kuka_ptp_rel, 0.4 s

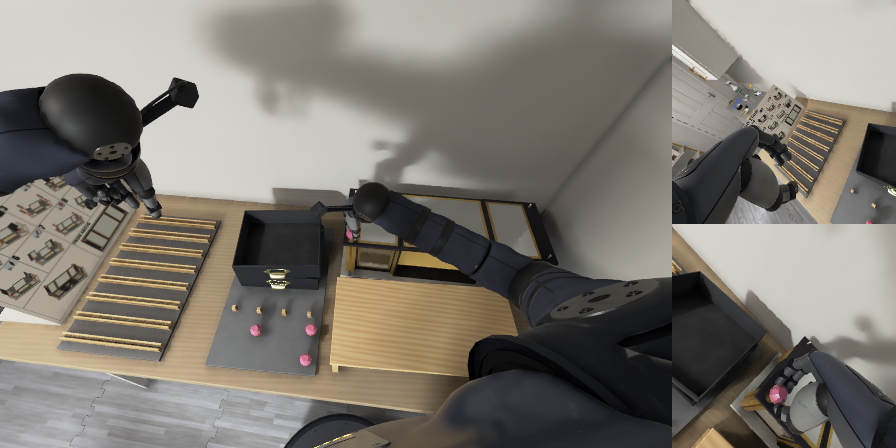R joints 19 39 -33 104 18 -79 54, 518 -271 202, -9 3 -99, 94 -32 -10, 18, tips 11 30 123, 24 65 125, 6 62 123, -10 43 56, -22 42 51. L joints 99 28 -92 110 63 -103 107, 530 100 475, 0 1 -100, -87 -50 0, 29, tips 15 -25 124, 24 -68 125, 7 -69 125, -10 -40 66, -21 -39 60. Torso joints 923. Base. Head -25 52. Camera 117 -33 827, 56 -26 -79, -43 -90 0

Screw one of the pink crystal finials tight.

R: PTP_REL {A1 -0.01, A2 -1.43, A3 0.08, A4 -0.07, A5 -2.60, A6 -2.48, A7 3.43}
R: GRIP(1.8)
L: PTP_REL {A1 -0.04, A2 0.17, A3 -0.02, A4 -0.01, A5 -0.04, A6 0.13, A7 -0.13}
L: GRIP(29.0)
